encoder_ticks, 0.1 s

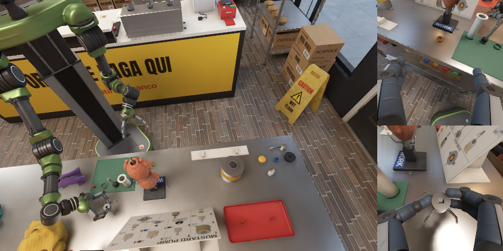R joints 16 36 59 56 -107 8, 736 -211 881, 60 57 -56, 76 -62 20, 24, tips 0 -21 130, 12 18 129, -12 22 130. L joints 3 -21 134 54 -81 59, 466 118 912, 76 -21 -61, -26 -97 1, 126, tips 0 75 145, 12 -74 146, -12 -74 146. Torso joints 569. Base. Camera 1184 22 1830, -47 32 -82, 65 75 -8
2226,2456,2718,2687,828,2145,24,0,-21,130,12,18,129,-12,22,130,2084,1813,3574,2667,1129,2724,126,0,75,145,12,-74,146,-12,-74,146,569,0,0,2048

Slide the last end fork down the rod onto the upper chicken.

2213,2425,2821,2707,842,2244,21,0,-19,128,12,18,130,-12,18,129,2085,1812,3575,2668,1129,2723,126,0,75,145,12,-74,146,-12,-74,146,570,0,0,2048
